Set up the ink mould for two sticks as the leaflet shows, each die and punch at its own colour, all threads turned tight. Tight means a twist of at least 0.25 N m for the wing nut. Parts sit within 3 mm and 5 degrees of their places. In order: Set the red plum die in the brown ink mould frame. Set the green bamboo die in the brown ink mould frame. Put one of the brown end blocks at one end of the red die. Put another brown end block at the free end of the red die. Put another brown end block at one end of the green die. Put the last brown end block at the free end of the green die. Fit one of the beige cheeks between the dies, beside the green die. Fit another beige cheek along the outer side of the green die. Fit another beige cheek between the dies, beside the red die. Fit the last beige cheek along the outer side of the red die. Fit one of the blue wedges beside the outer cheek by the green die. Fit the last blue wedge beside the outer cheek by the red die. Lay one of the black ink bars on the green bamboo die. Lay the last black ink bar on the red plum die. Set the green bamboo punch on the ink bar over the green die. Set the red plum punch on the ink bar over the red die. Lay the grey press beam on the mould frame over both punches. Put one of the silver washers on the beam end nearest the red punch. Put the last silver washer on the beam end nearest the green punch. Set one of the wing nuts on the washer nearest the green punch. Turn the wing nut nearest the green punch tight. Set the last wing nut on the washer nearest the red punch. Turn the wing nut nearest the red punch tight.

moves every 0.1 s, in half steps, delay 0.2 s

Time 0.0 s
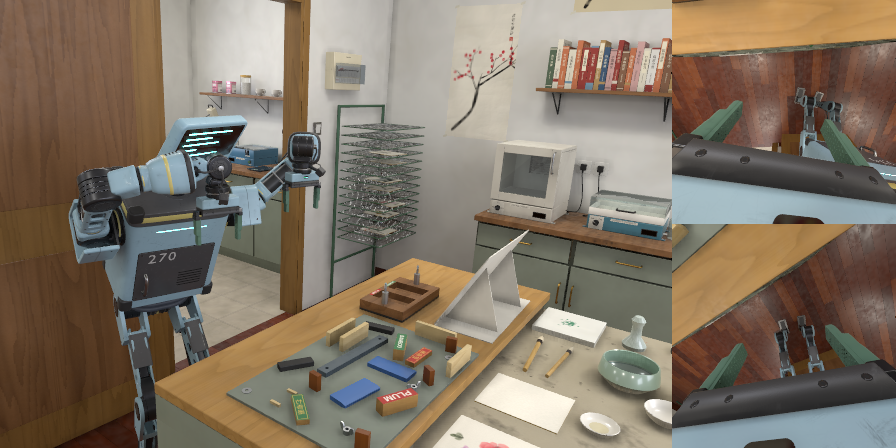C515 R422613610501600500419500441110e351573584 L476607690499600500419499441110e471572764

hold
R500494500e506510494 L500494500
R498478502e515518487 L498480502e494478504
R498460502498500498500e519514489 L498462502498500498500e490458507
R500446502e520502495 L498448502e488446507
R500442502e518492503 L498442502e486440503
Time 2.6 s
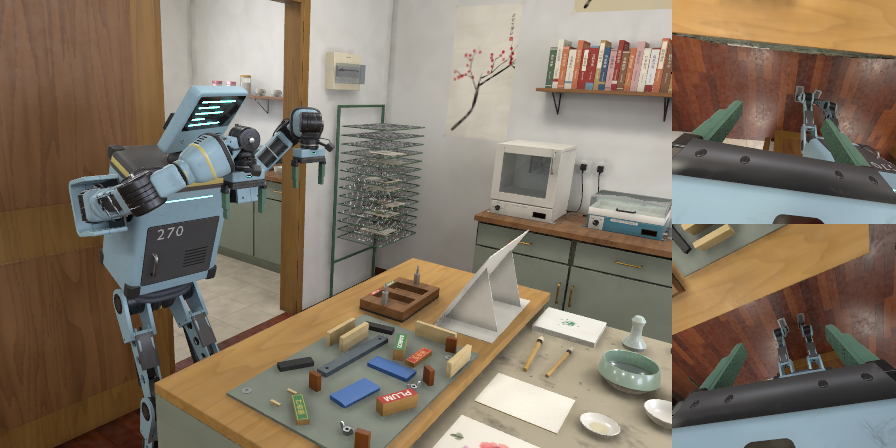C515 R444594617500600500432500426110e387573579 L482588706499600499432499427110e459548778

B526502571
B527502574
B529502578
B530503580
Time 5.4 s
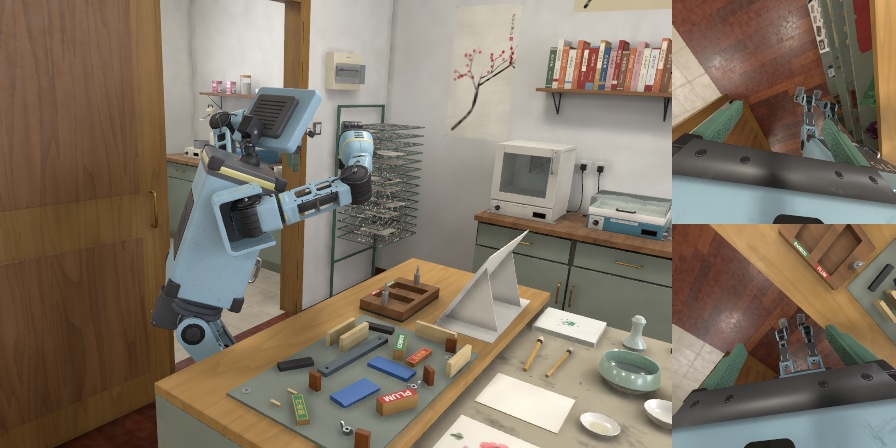C515 R519594709500600500529500404106e521573639 L461589788500600499528499404110e387548805

R533544414500488500480e504474390
R539556402500488500500e499484378
R540556396500488500480e500510388
R540556396500486502500e500538394
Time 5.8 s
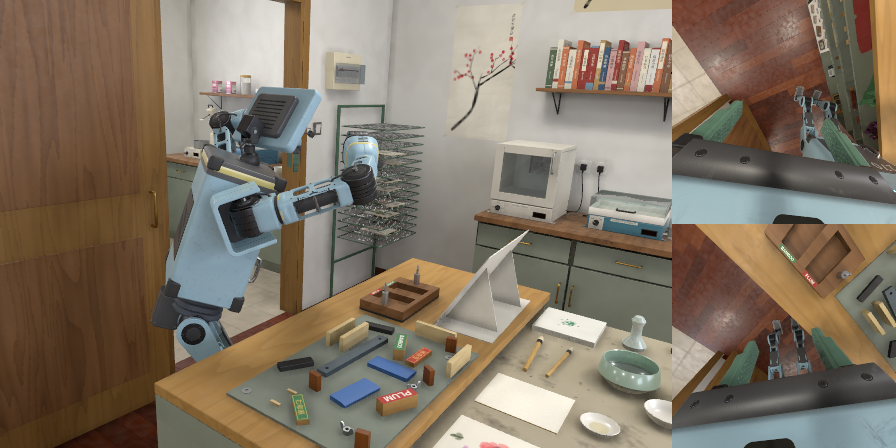C515 R525604692501600500536500407072e522569618 L461588788500600499528499404110e387547805

R540558396500486502488e494546398
R540554396500488500500e485540401
R540558396498488500500
R540558396498488500500
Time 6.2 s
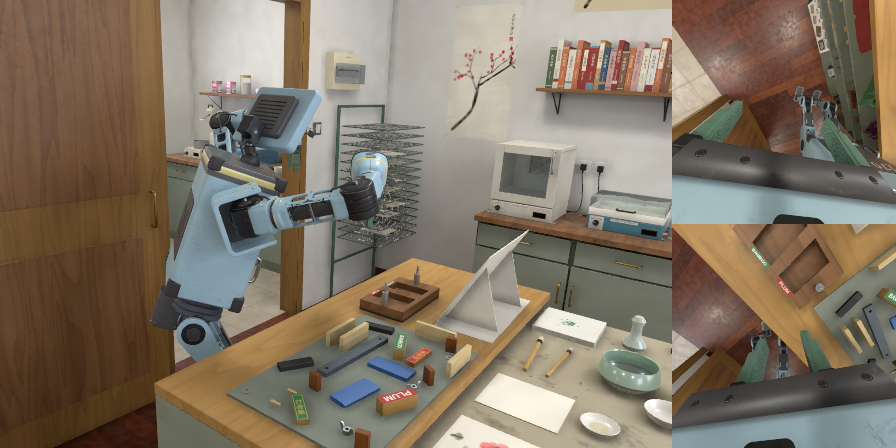C515 R534617669500600501545501411046e520578594 L461588788500600499528499404110e387548805

R540558398500486500500
R540558396500486500500
R540556396498488500500e458530428
R540556396498488500500e459524438
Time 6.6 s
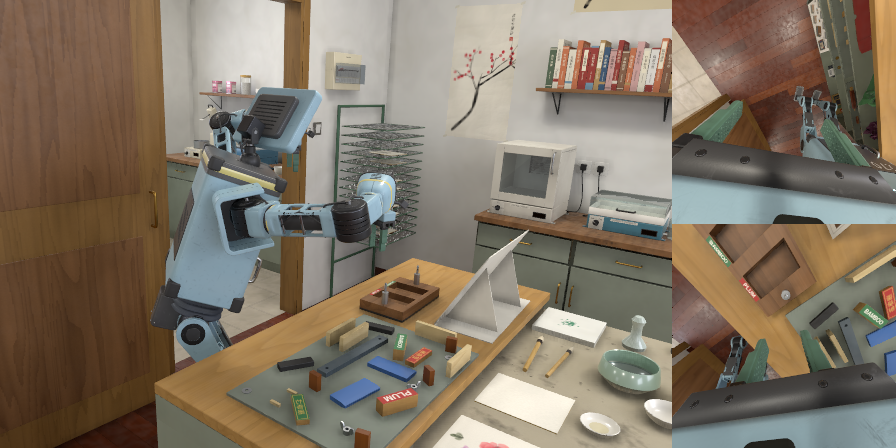C515 R543629646500600501554501416046e513588576 L461588788500600499528499404110e387548805

R540556398500486498500e457524442
R540560396500486500500e457526448
R542556396500488500500
R540558396498488500500
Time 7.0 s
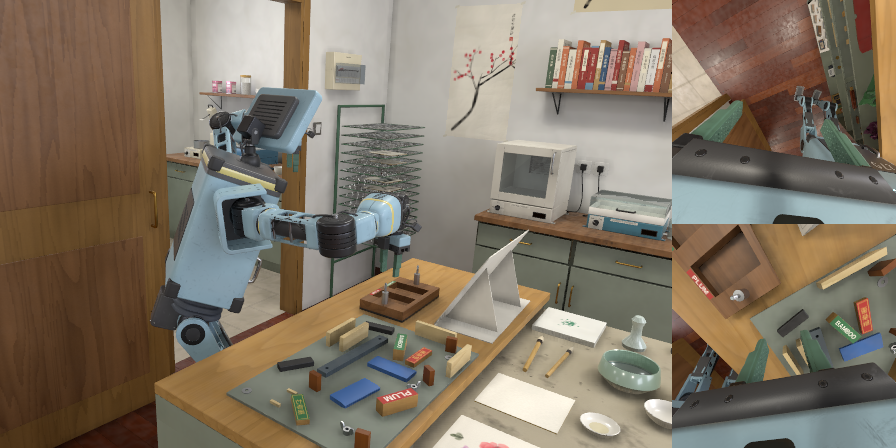C515 R552642622500600501562501422046e504593563 L461588788500600499528499404110e387548805

R540560396498486500500
R540556398500486498500
R540556398500486498500
R539556404500488500500
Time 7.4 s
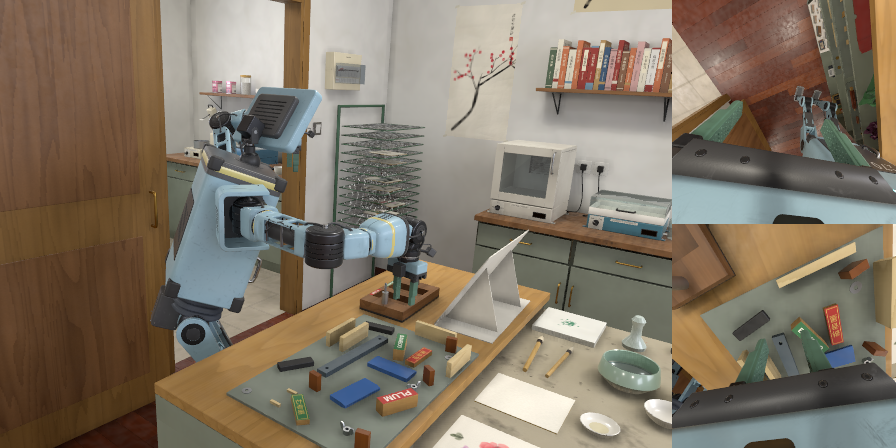C515 R561655599500600500570500428046e497598556 L461588788500600499528499404110e387548805

R535552414500490500500e500506500
R525538439500492498500
R514522465500494498500
R505512486
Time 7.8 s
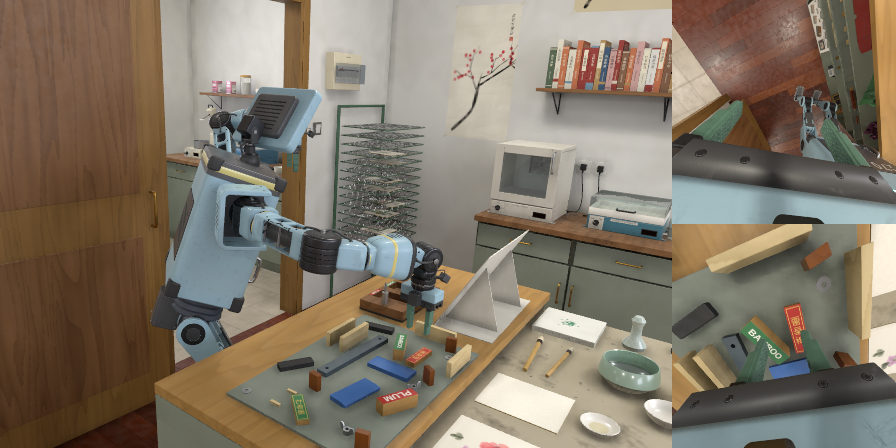C515 R568666581500600501575501434046e496600556 L461588788500600499528499404110e387548805

hold
hold
hold
hold
hold
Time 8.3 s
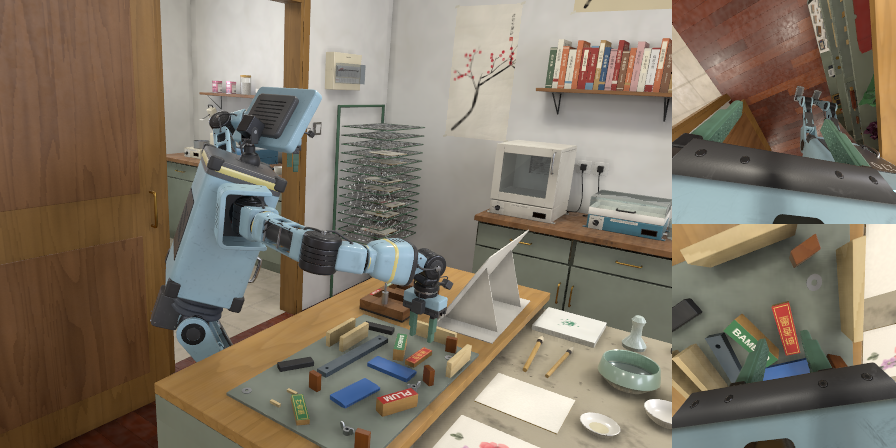C515 R568667579500600500576500435046e496600556 L461588788500600499528499404110e387548805

R500510498
R502522498500498500500
R502536496
R502544496500498500500
R500544496
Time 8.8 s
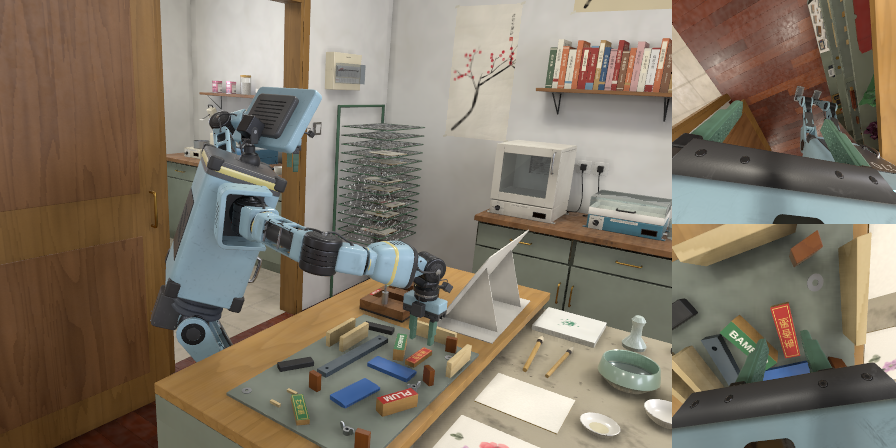C515 R569672578500600500576500435046e497602556 L461588788500600499528499404110e387548805

R500538498
R500530500
R500520500
R500510500
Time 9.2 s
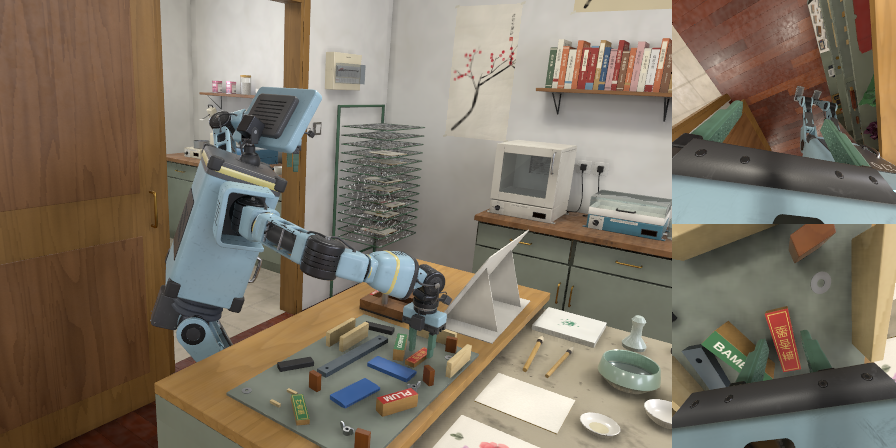C515 R569680578500600500577500436046e498605557 L461588788500600499528499404110e387548805

hold
hold
R500500500500500500478
hold
hold
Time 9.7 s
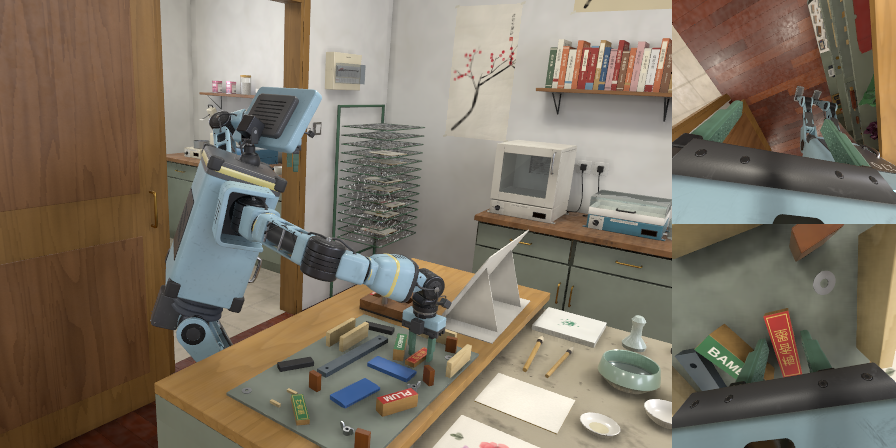C515 R569681578500600500577500436046e498605558 L461588788500600499528499404110e387548805

hold
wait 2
R500498500500500500493
R500488500500500500504
R500474500
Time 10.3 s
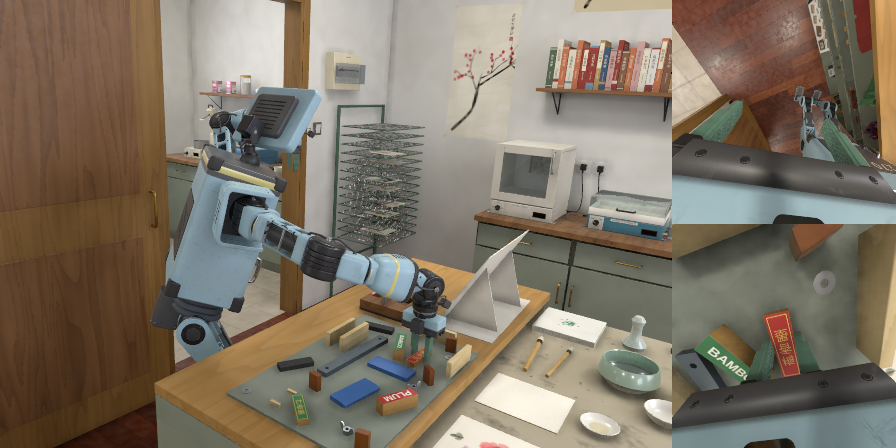C515 R569682578500600500577500436029e498605558 L461588788500600499528499404110e387548805

R500456500
R500444500
R500452500
R500468500
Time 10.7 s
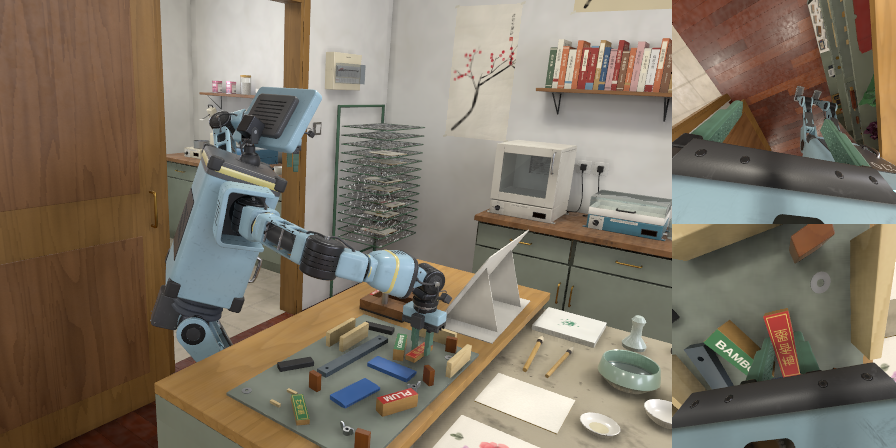C515 R569674578500600500577500436029e496603556 L461588788500600499528499404110e387548805

R502484500
hold
hold
hold
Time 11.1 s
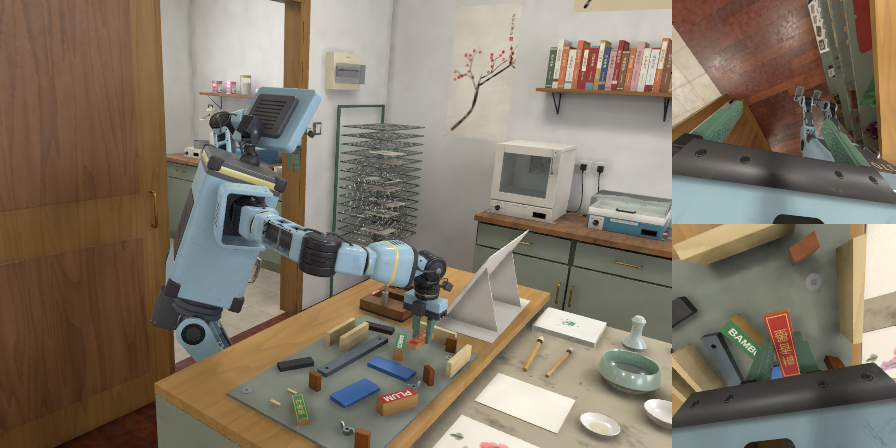C515 R569668578500600500577500436029e496602556 L461588788500600499528499404110e387548805

R497492514498492500500
R496484532498482500500
R493476560500470500500e513488509
R489468585500456500500e517486513
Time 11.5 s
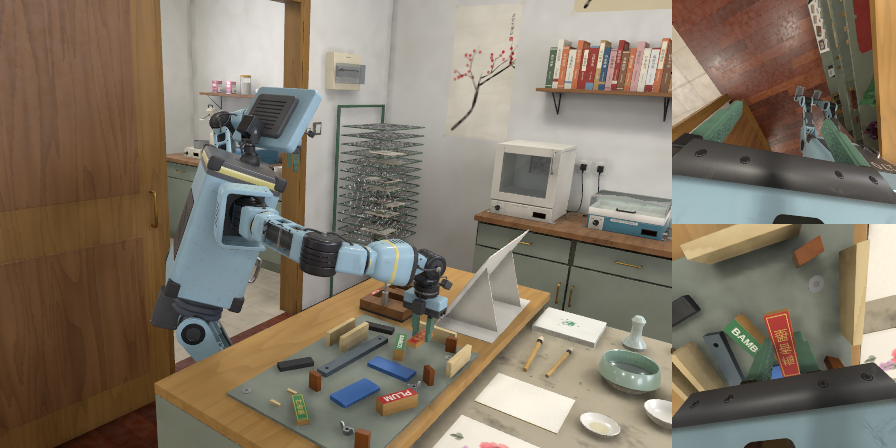C515 R568667581500600500581500441029e497601556 L461588788500600499528499404110e387548805

R486462601500446500500e521488519
R484462609500444502500e530490528
R484462611500442502500e534490534
R486464613502440502500e538490540
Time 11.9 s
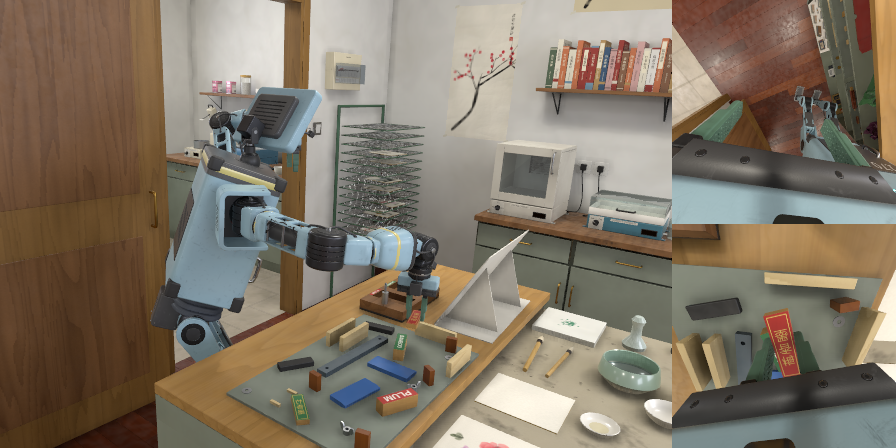C515 R565659602500600499597500475029e502598561 L461588788500600499528499404110e387547805

R486470613502442500500e541490546
R484478613500442500500e543492554
R484486615500440500500e543494562
R484496617500438500500e542498566
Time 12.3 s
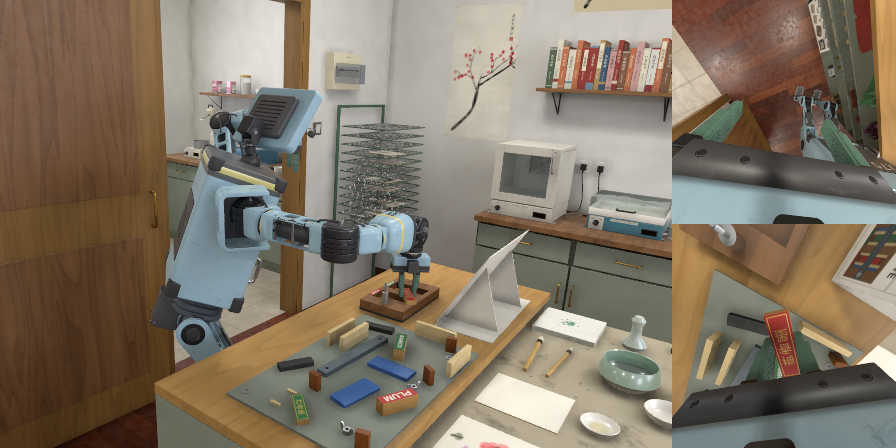C515 R562653627500600499598500520029e511596571 L461588788500600499528499404110e387548805

R484500619502438500500e542500574
R482504617500440502500e538502578
R486504607500444500500e532502578
R487512591502452500500e526504571
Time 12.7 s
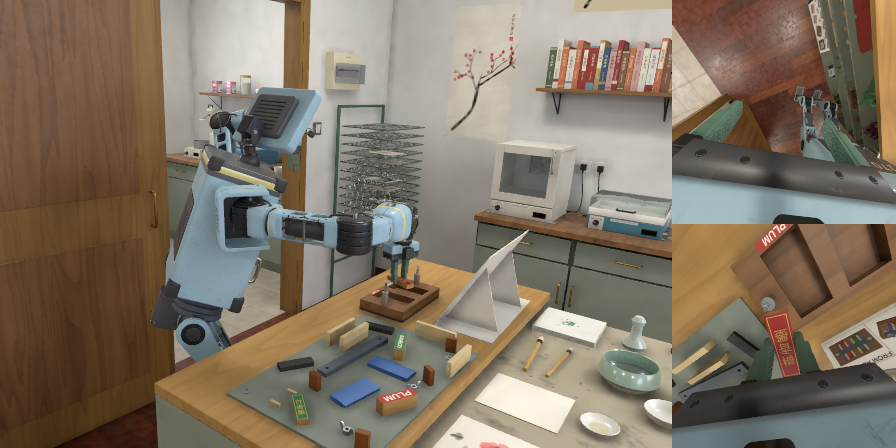C515 R559652653500600499578501562029e520596587 L461588788500600499528499404110e387548805

R491526563502468500500
R494540534500482500500
R499546514500492500500
R498552502
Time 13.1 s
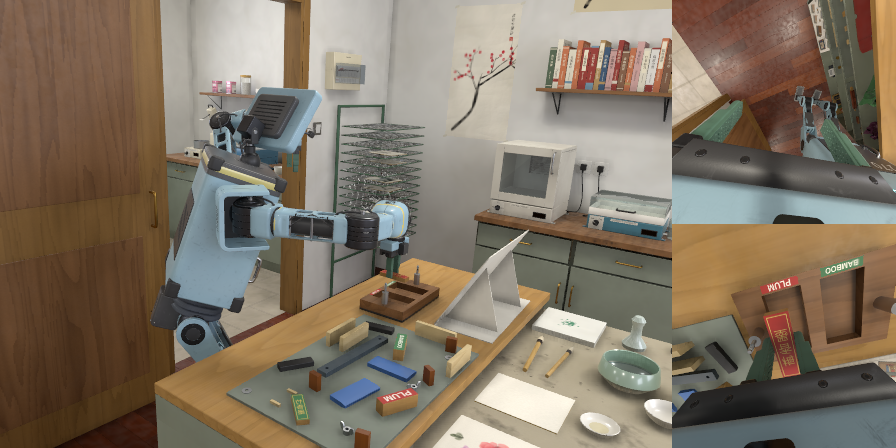C515 R557657667500600499559501581029e524598599 L461588788500600499528499404110e387548805

R500552500
R500548500
R500536500
R498522500
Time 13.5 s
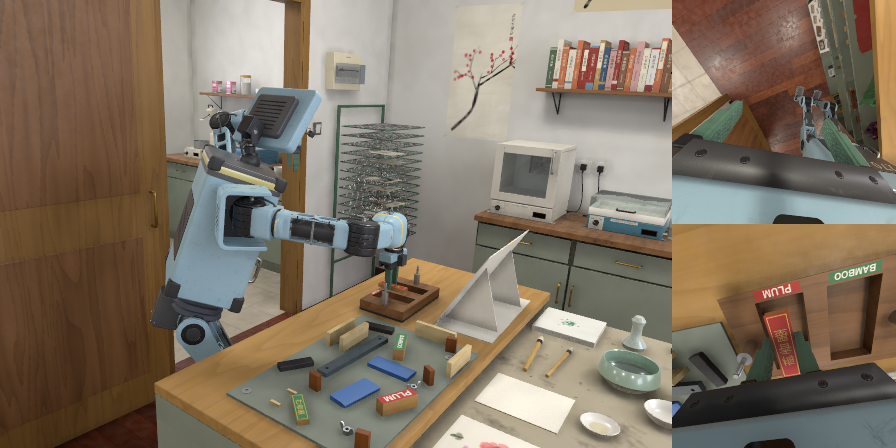C515 R557668668500600499558501581029e524604600 L461588788500600499528499404110e387548805

R500508500
hold
hold
R504502500
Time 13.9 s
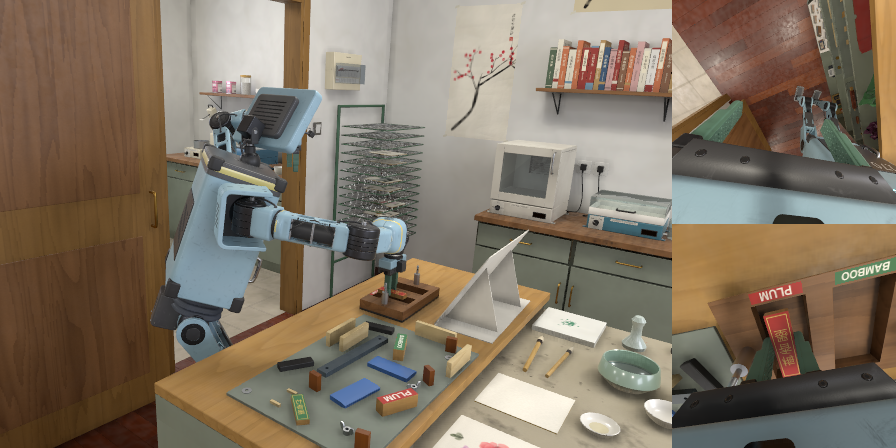C515 R557671668500600499558501581029e524606600 L461588788500600499528499404110e387548805

R506506502
R508512504
R510516503
R508522502
R504526502502500498500
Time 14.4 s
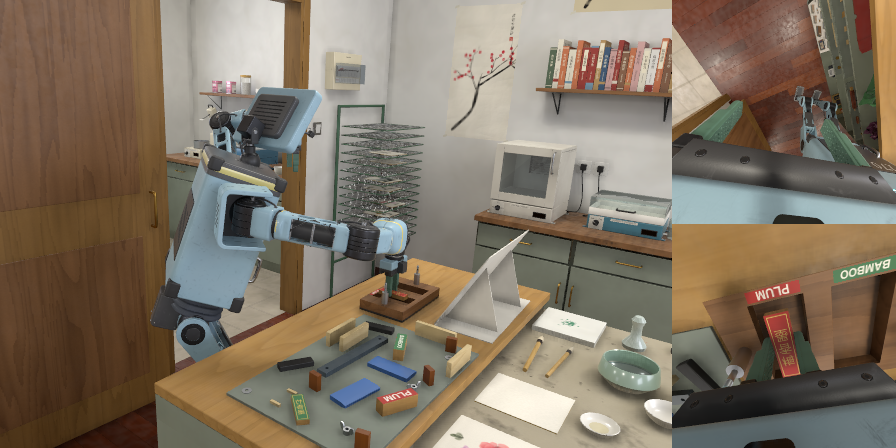C515 R558673668500600499559501581029e524607602 L461588788500600499528499404110e387548805

R502524500
R500520500500500500510
R500512500500500500507
hold
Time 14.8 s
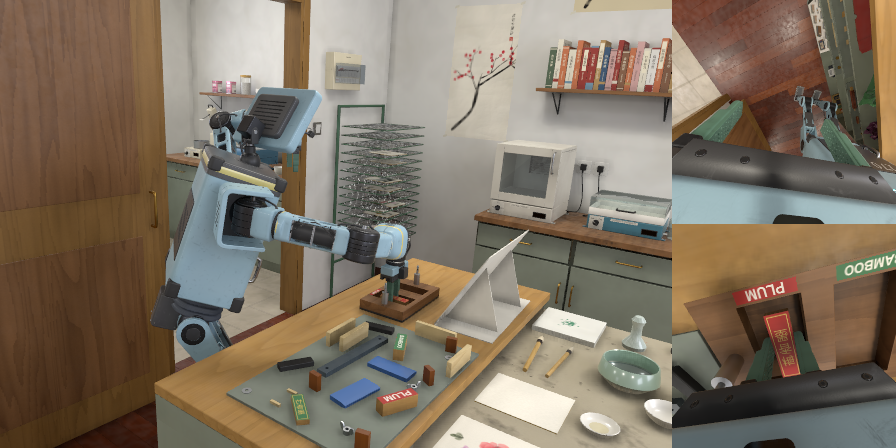C515 R559679668500600500559500581029e524610602 L461588788500600499528499404110e387548805

R500496500
R500486500e502486500
R500464500
R500442500
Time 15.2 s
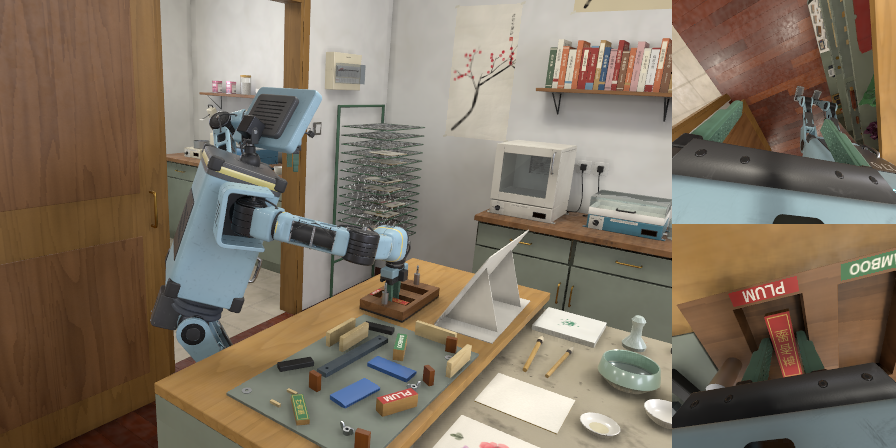C515 R559679668500600500559500581036e524609602 L461588788500600499528499404110e387548805

R500418498
R497404490500502500500
R486414469500504500500
R475438443498508500504e483466441
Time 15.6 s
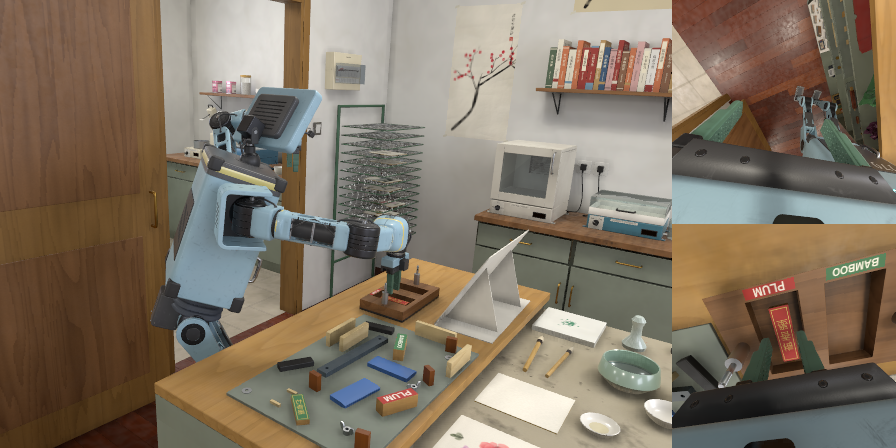C515 R559664668501600500559499581036e524601599 L461588788500600499528499404110e387548805

R463468414498512502500e469478416
R454490396500514502503e456492400
R450500389500514502500e444500393
R450502387500514500500e434502397
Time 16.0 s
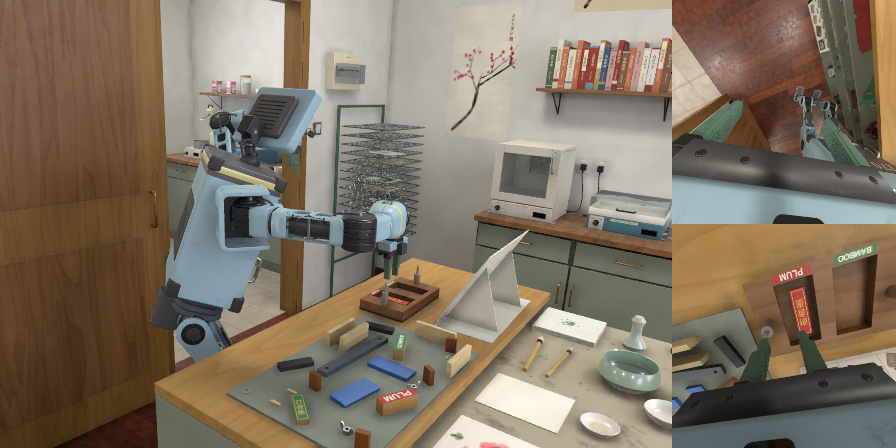C515 R553653654501600499564500577043e517596582 L461588788500600499528499404110e387548805

R450506387500516500500e422502398
R450508387500516500503
R450512387498514502500
R452512386498514502500
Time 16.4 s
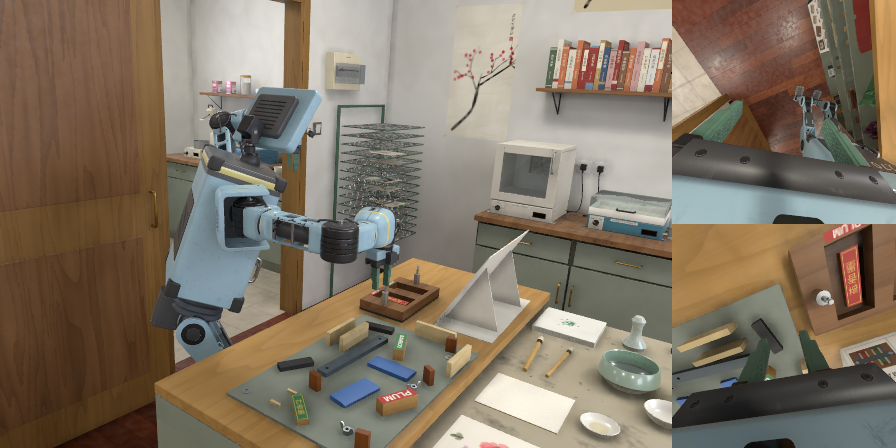C515 R541654629501600500573499569046e501597560 L461588788500600499528499404110e387548805

R450512389500516502500
R450512389500516500500
R450512387500514500500
R450512387500514500500
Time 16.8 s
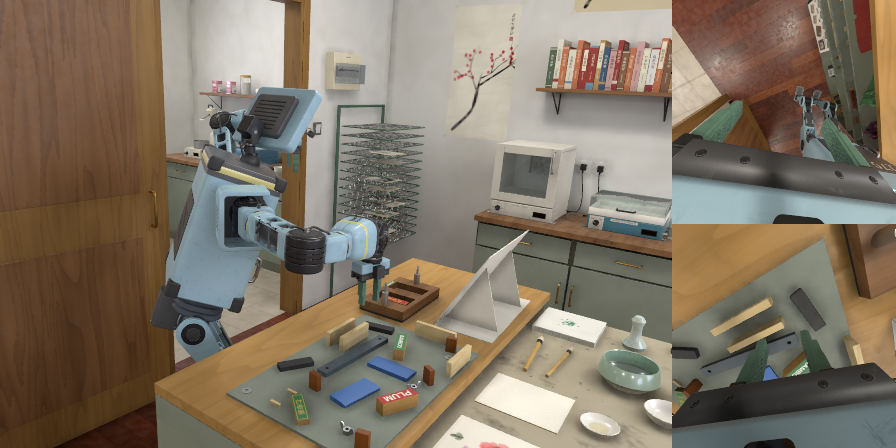C515 R530657604500600500580500560046e477598544 L461588788500600499528499404110e387548805

R450512389498516500500e386500470
R450512389498516502500e389506480
R452512388500514502500
R450512387500514500500
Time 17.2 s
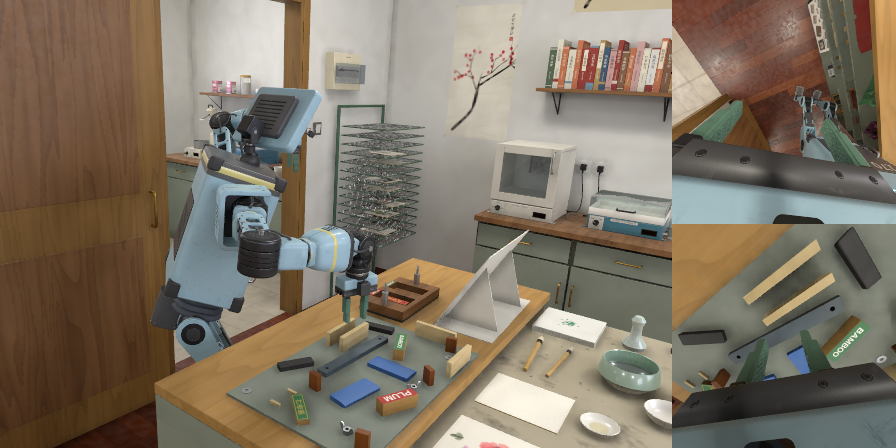C515 R519659580501600500587500550046e452598537 L461588788500600499528499404110e387548805

R452510386498516500500
R450512387498516500500e420496506
R450512387500514500500e430502510
R450514389500514500500e443502511
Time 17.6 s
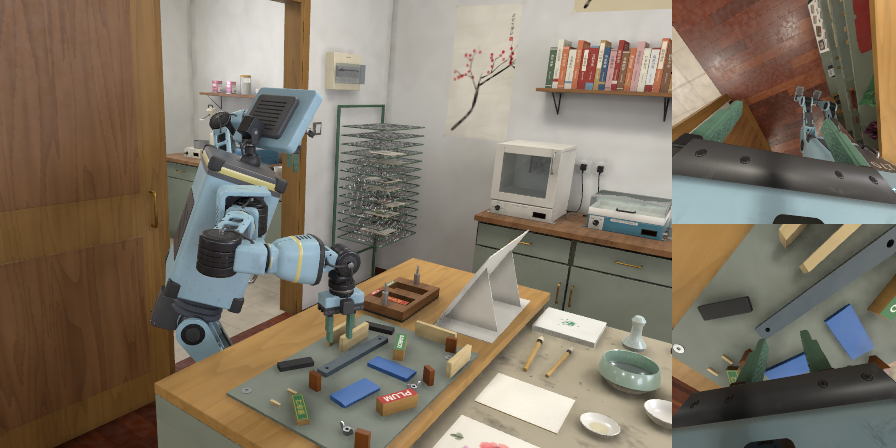C515 R508662555500600500592500540046e432597537 L461588788500600499528499404110e387548805

R450514387498516500500e453500511
R452512388498516500500e466500508
R454516396500514500500e474504507
R459522408500512500500e486508505
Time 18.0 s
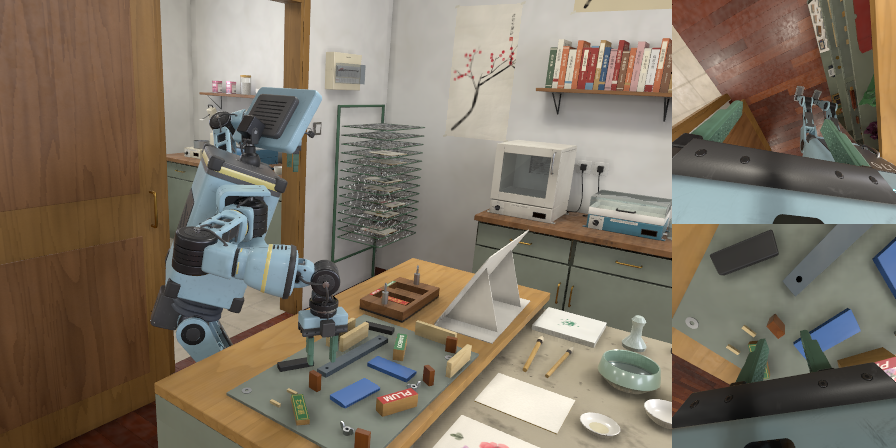C515 R495665527500600500596500528046e421597540 L461588788500600499528499404110e387547805

R472532435498508500500
R484538463498504500500
R493534484
R500524496
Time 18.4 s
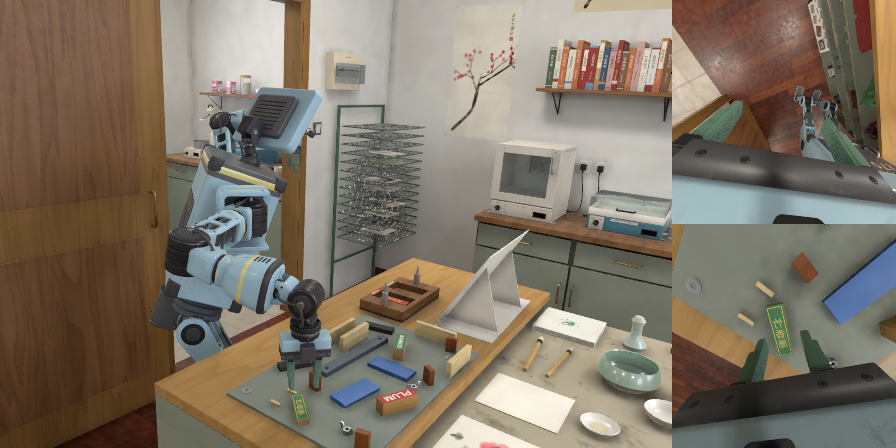C515 R489671513500600500598500522046e419599540 L461588788500600499528499404110e387548805

R502514500
hold
hold
hold
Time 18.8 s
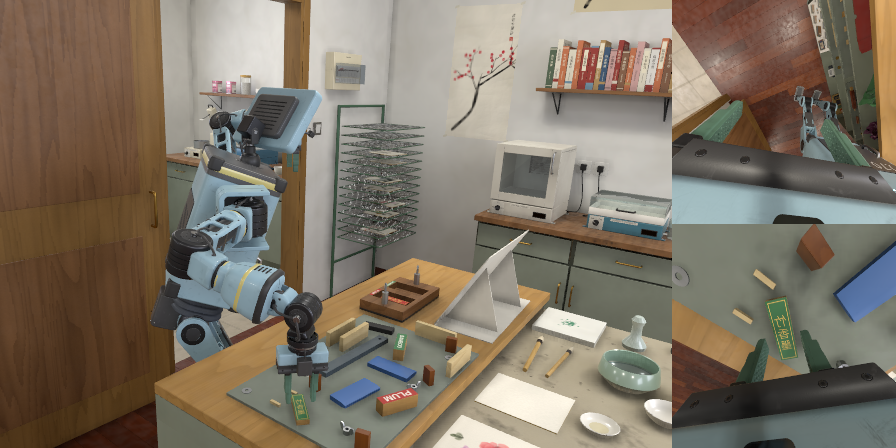C515 R488676512500600500598500522046e420599540 L461588788500600499528499404110e387548805

R500504502500502500500
R498510504
R498520504500502500500
R498526502
R500524500
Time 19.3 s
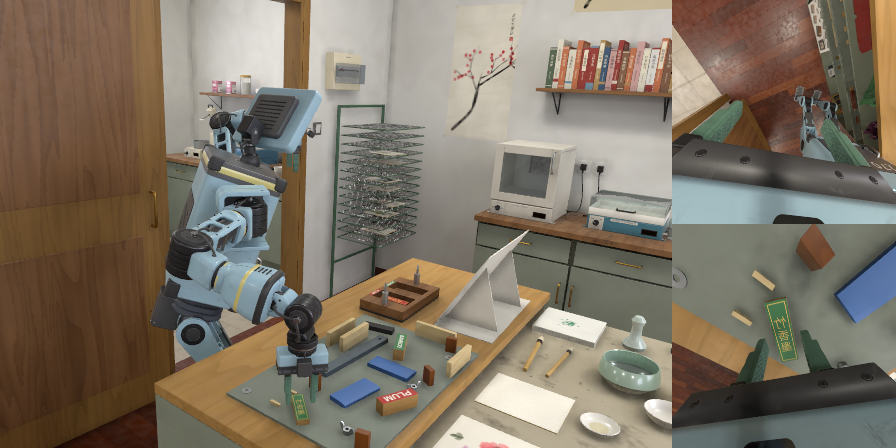C515 R488677512500600500598500521046e420600540 L461588788500600499528499404110e387548805

R500518500e502512500
R500510500
hold
hold
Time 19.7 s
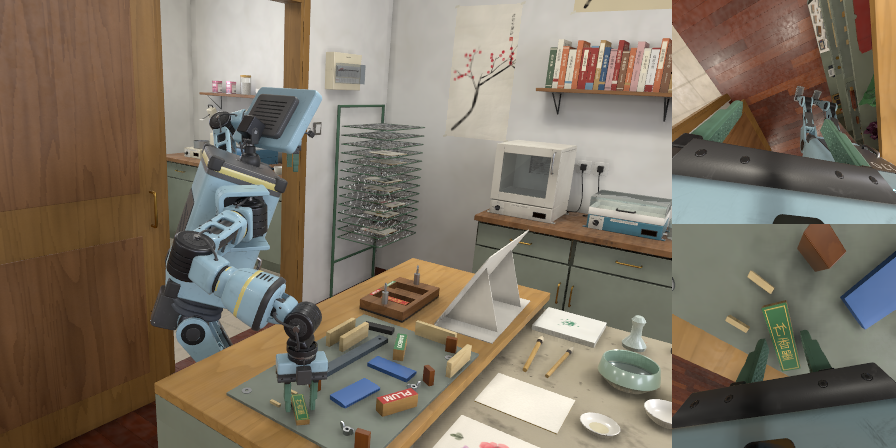C515 R488682512500600500598500520046e421602540 L461588788500600499528499404110e387548805

R500498500500500500478
hold
hold
hold
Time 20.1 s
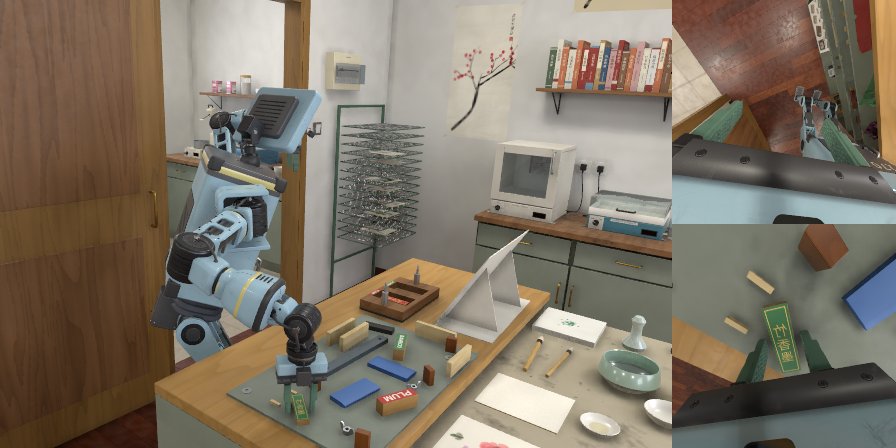C515 R488682512500600500598500520033e421601540 L461588788500600499528499404110e387548805

hold
R500500500500500500493
R500498500500500500504
R500488500
R500474500
R500456502
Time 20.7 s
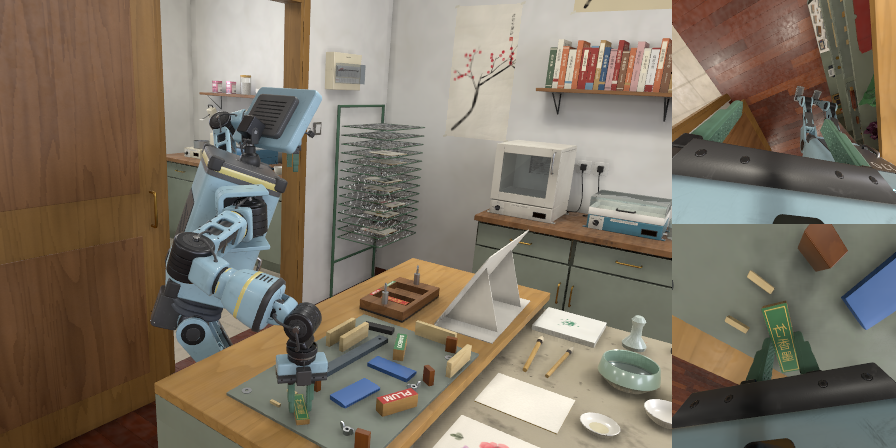C515 R488681512500600500598500520029e421601540 L461588788500600499528499404110e387548805

R500444502
R500450500
R500466500
R500484500
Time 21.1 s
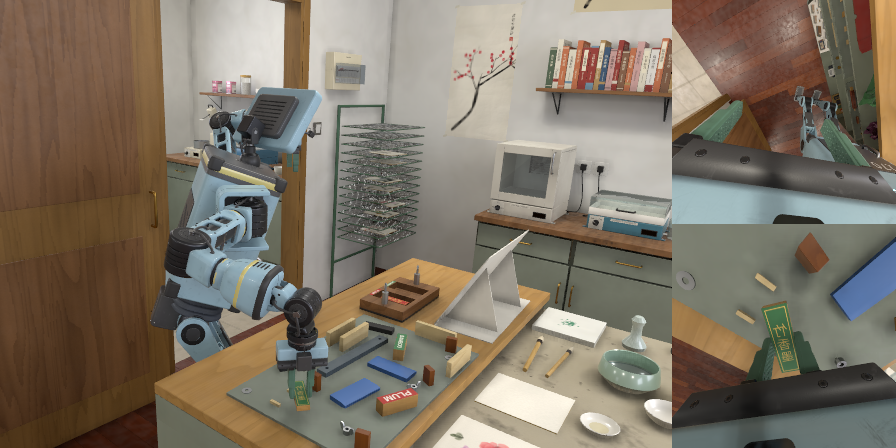C515 R488670512500600500598500520029e419598540 L461588788500600499528499404110e387548805

hold
hold
R507496514500506500500
R516492531500514500500e500504500
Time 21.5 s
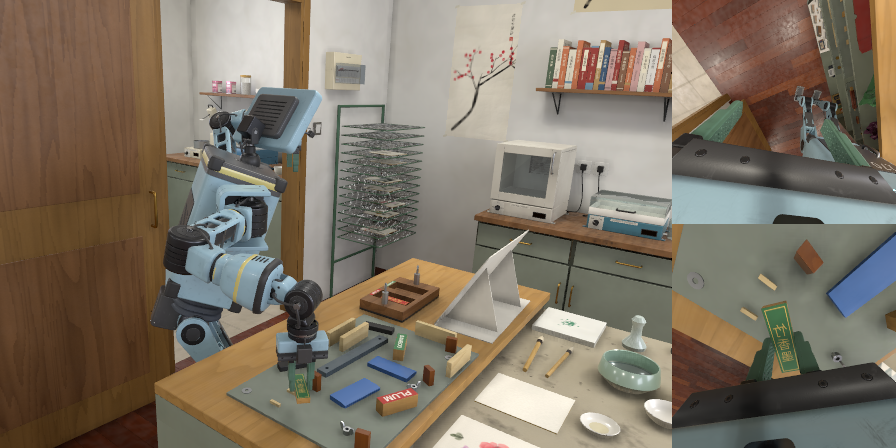C515 R488668512500600500598500520029e418597540 L461588788500600499528499404110e387548805

R531486560500524500500e508504498
R543484586500532500500e518498495
R550486603500538500500e528496492
R554486609500544500500e540500490
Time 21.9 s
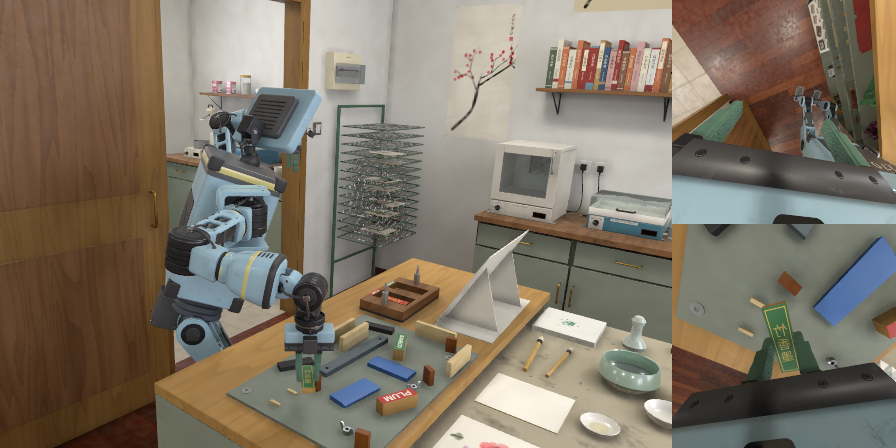C515 R494666525500600500600500503029e420597540 L461588788500600499528499404110e387548805

R554486611500546500500e553502489
R554488611502544500500e561504489
R554488609502544500500e572504490
R554486609502544500500e584500493
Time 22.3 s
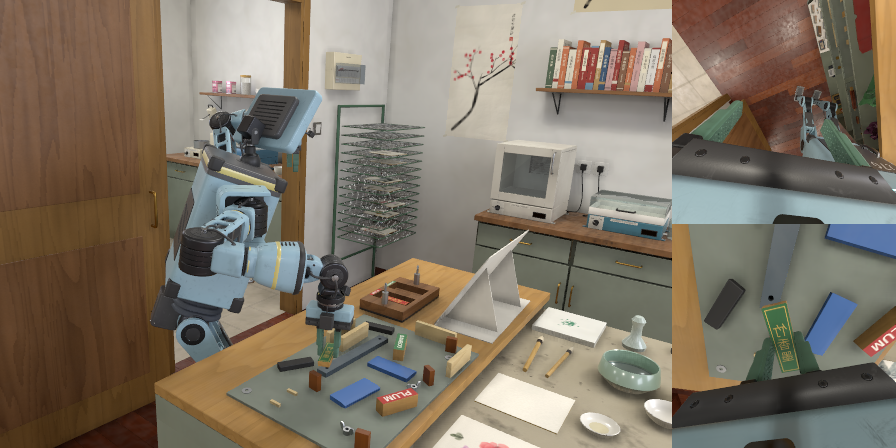C515 R506663549500600499596500471029e431597538 L461588788500600499528499404110e387548805

R554488611500544500500e590504497
R554486611500544500500
R554486611502546500500
R554486611502546498500
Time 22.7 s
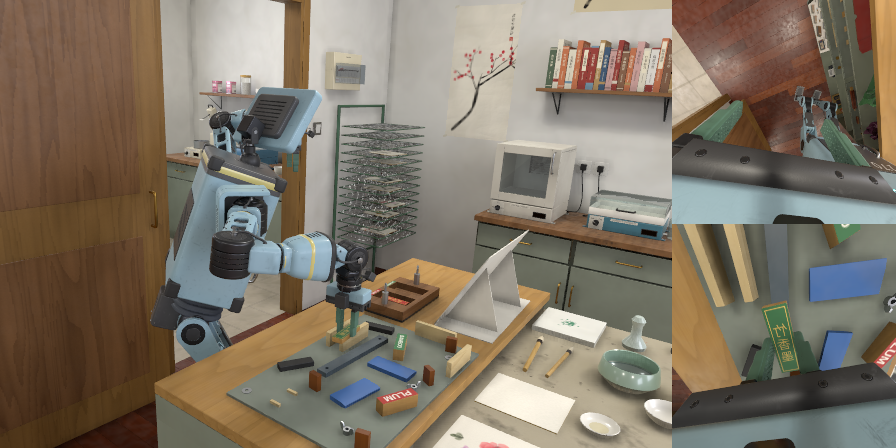C515 R518660573500600499581500441029e451598537 L461589788500600499528499404110e387548805

R554488611500544498500
R554488611500544500500
R554486609502546500500
R554486609502544500500e605492556
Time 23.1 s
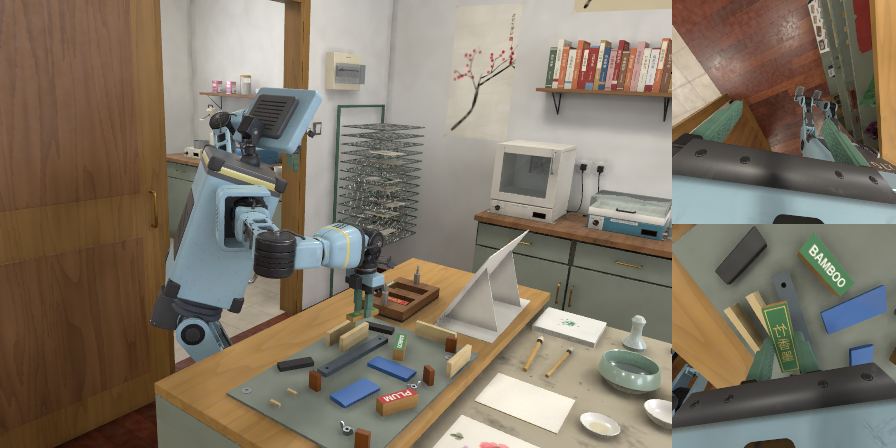C515 R530657597500600500557500418029e476598543 L461588788500600499528499404110e387548805

R554486611500544500500
R556486611500544498500
R554490611500544498500
R554490611500544500500
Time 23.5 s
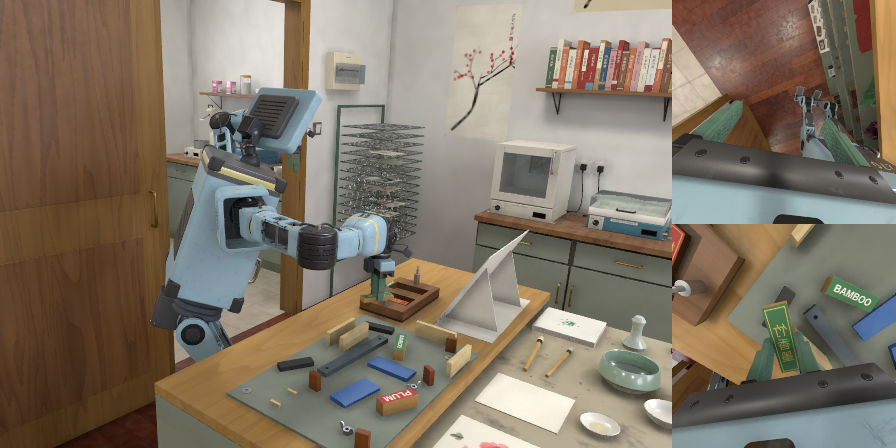C515 R543653622500600500527500404029e499596558 L461588788500600499528499404110e387548805

R554492611502544500500
R554496611502544498500
R554500609500544498500e556494607
R554500611500544498500e548492614
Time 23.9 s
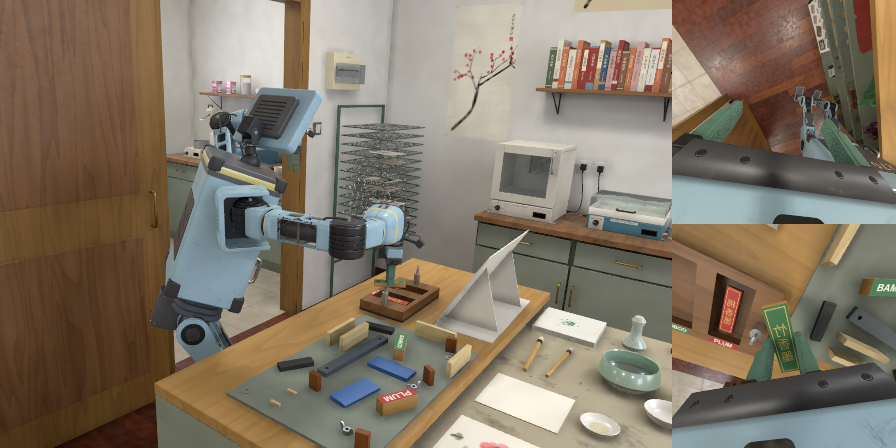C515 R555652646500600500494500400029e516596580 L461588788500600499528499404110e387548805

R554500611500544498500e538496616
R554504609500544500500
R554502603500542498500
R547508594500538498500
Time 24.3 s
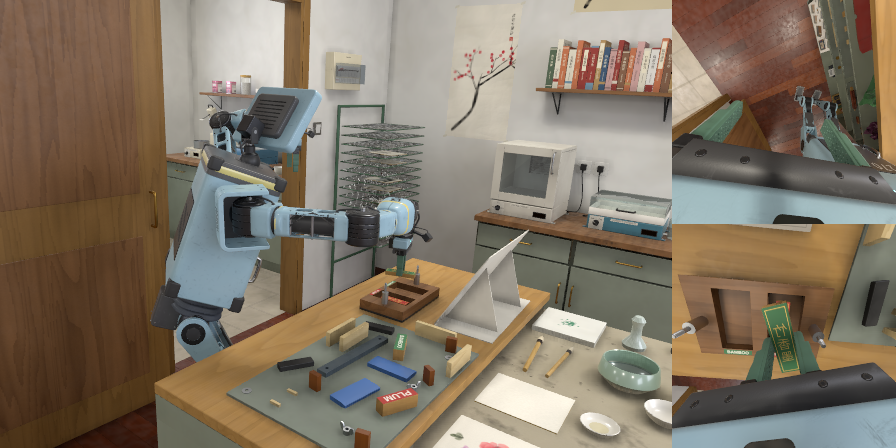C515 R567652671499600500461499408029e525596606 L461588788500600499528499404110e387548805

R534522566500528498500
R522538539500516498500
R513548515502506498500
R504554504
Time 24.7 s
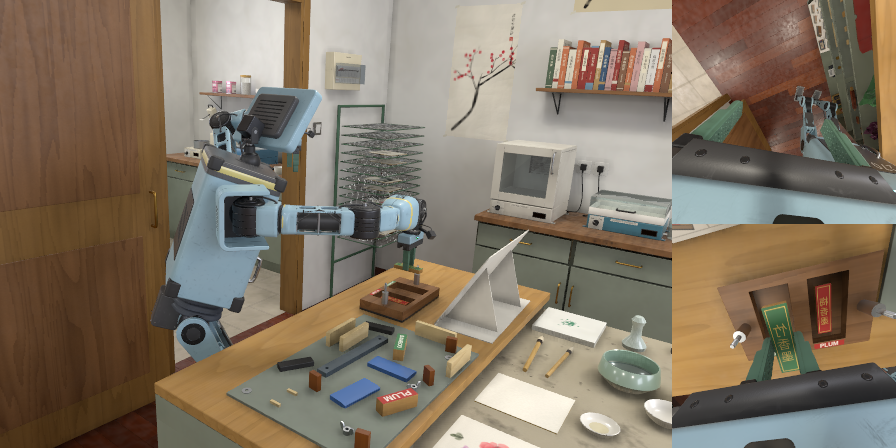C515 R574656686500600499442499418029e526599627 L461588788500600499528499404110e387548805

R500554498
R500552498e498520504
R500538500
R500522500
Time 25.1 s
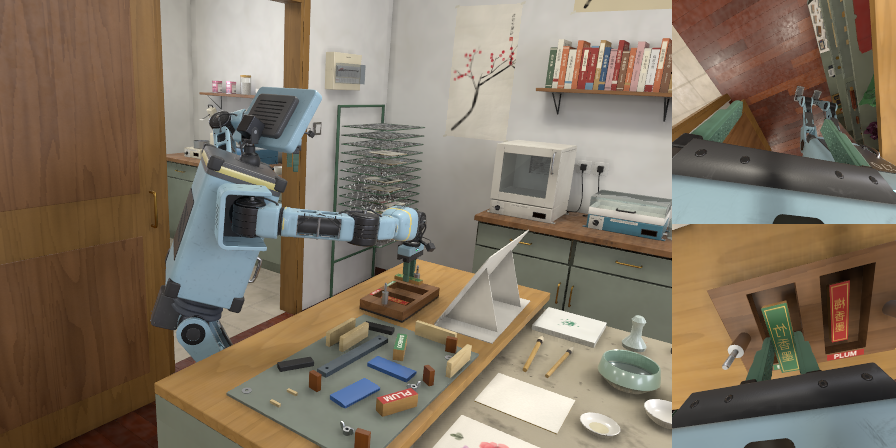C515 R575668686500600500442500419029e526605628 L461588788500600499528499404110e387548805

R500512498
hold
R500500500
hold
